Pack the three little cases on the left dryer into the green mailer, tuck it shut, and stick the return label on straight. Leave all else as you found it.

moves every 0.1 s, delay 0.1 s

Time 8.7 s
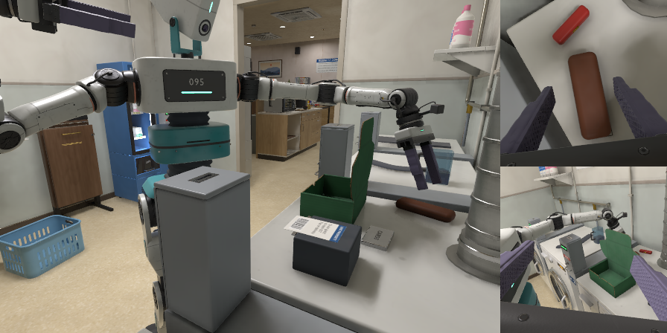C515 R438467409588515545539532414128e354521409 L630570440523592467418500443078e575503528

hold
hold
hold
L500507499500499500500
L499515498500497500500
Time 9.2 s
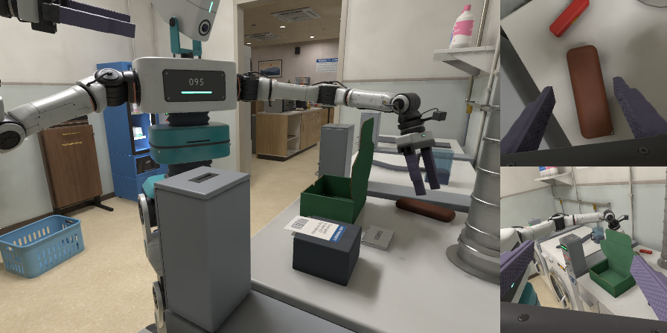C515 R438467409588514545539532414128e354521408 L630574441522593469418500443078e575505524

L498522497500496500500
L498525496500497500500
L500523496500498500500
L501518497500499500460
L501512498500500500460
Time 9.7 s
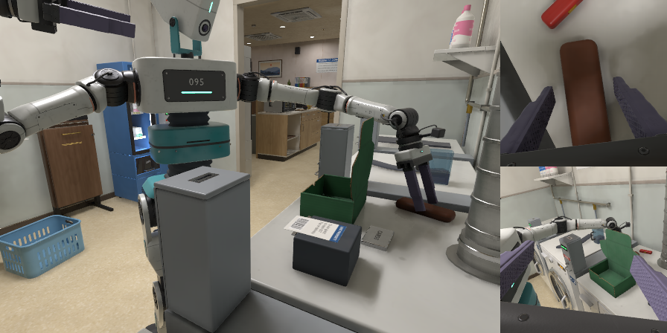C515 R438467409588515545539532414128e354521408 L629585439523593471421500439078e574509522

L501506499500500500460
hold
L500501500
L500501500500500499460
L500500500500500499490
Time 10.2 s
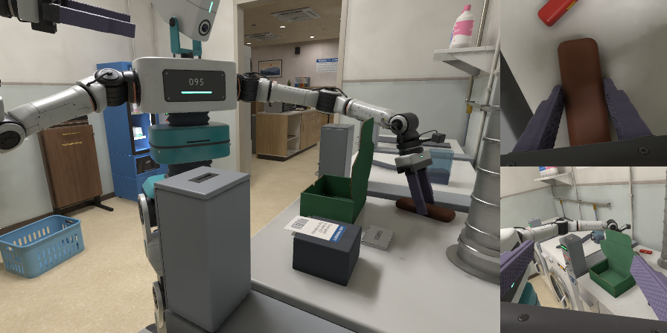C515 R438467409588514545539532414128e354521408 L629587439523593471421500439051e573510520

L500501500500500500490
L500501500500500500490
hold
hold
L500492500
L499481498499501500500
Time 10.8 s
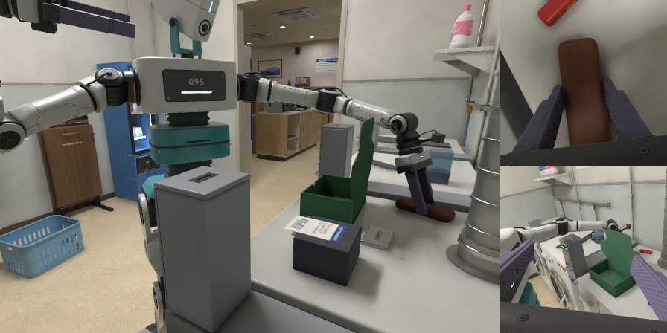C515 R438467409588514545539532414128e354521408 L629587439523593471421500439051e573510520

L495467492499503500500
L489457486499505500500
L482453478499506499500
L476455472498507499500
L471459467498507500500
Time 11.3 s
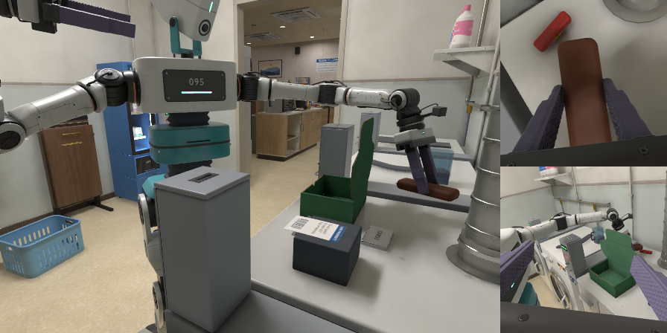C515 R438467409588514545539532414128e354521408 L622564429521592466416500446051e574503520

L469463465499507500500
L467466463499507499500
L465467462498506499500e496486477
L463468463498506500500e493485478
L462470465498506500500
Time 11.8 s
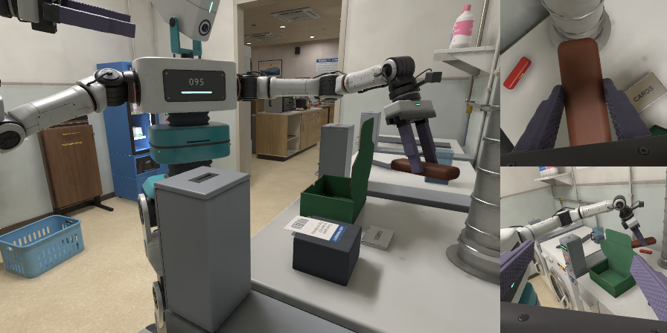C515 R438467409588515545539532414128e354521408 L605547411518591462410499456051e573497510

L460471466497507500500
L458471468497507499500
L455473473497507499500
L453476478498508500500
L453482488498510500500
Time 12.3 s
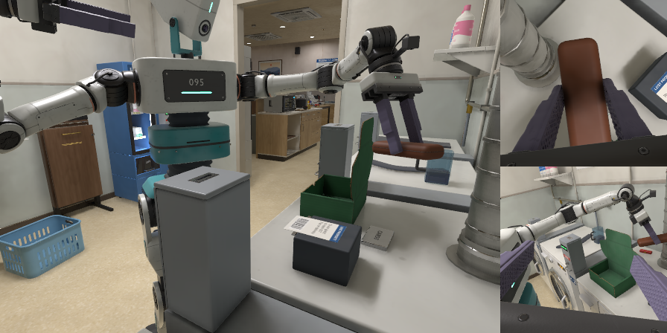C515 R438467409588515545539532414128e354521408 L581531395514589456405499468051e568491498

L453487498498511500500
L456495513499512500500
L460503525501513499500
L465511536502513499500
L472517544502513500500
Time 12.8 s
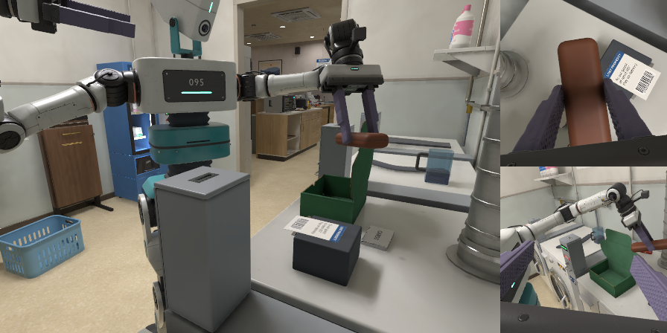C515 R438467409588514545539532414128e354521408 L557528400505588452400501490051e569490501

L481521550502512500500
L490525552503511500500e510508548
L501529552503509500500
L510531550503507501500
L519533546503505501500
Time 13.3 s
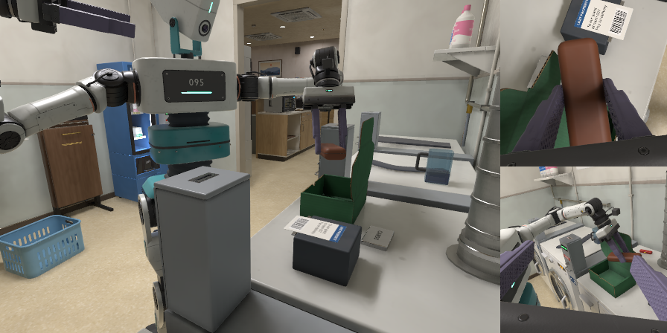C515 R438467409588514545539532414128e354521408 L551541427497589455401502510051e575495525

L524535541
L526537535501501501500
L525537528501501501500
L519532519
L511524510500500500500
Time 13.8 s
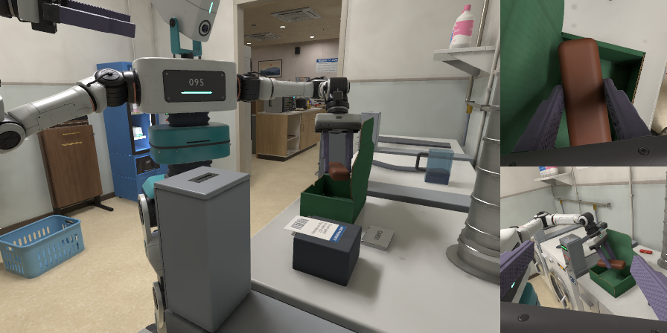C515 R438467409588514545539532414128e354521408 L564561446494590457401500514051e573500549

L505513504
hold
hold
hold
L500508500
L500518499
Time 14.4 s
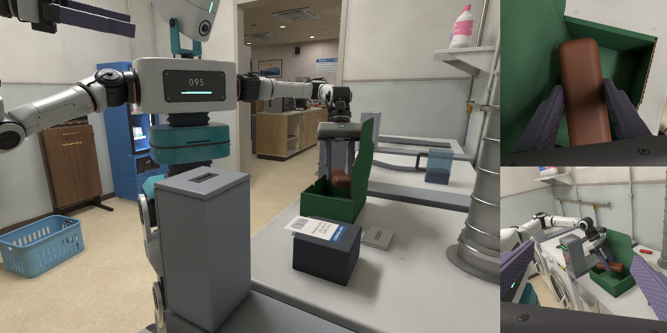C515 R438467409588515545539532414128e354521408 L566566448494590457401500514051e572500552

L499528498499501500500
L499532498
L500530499500500500500
L500524498
L500517499
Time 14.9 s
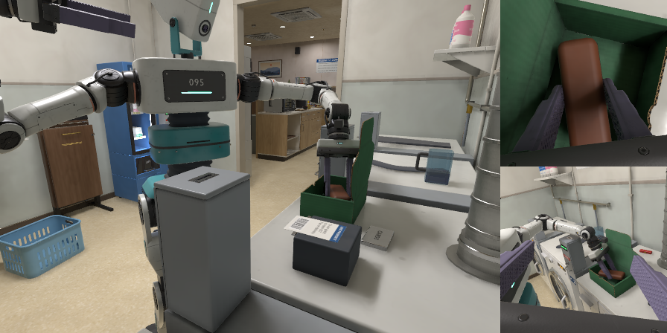C515 R438467409588515545539532414128e354521408 L566581447493590457401500515051e572504549

L500510500500500500513
L500505500
hold
hold
hold
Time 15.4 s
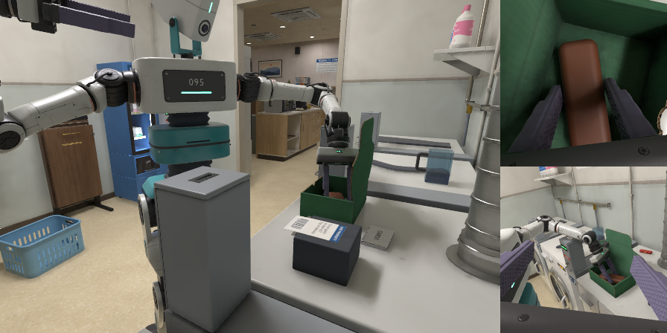C515 R438467409588514545539532414128e354521408 L566585447493590457401500515064e573505548

hold
hold
hold
L500489501
L500477501
L500467502500499500500
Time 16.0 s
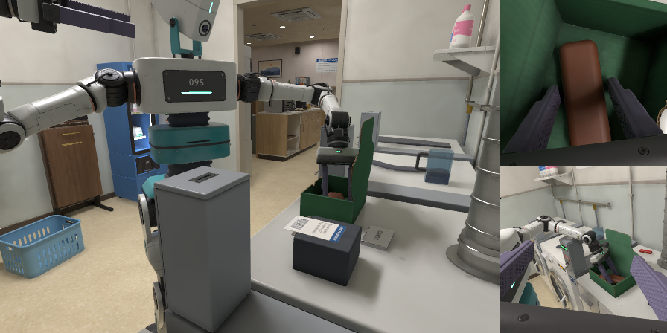C515 R438467409588515545539532414128e354521408 L566584447493590457401500515064e572504549

L498463501500498500500
L494465494498496500500
L489471485495494501500e502493497
L481475475491492501500
L477476469486491501500
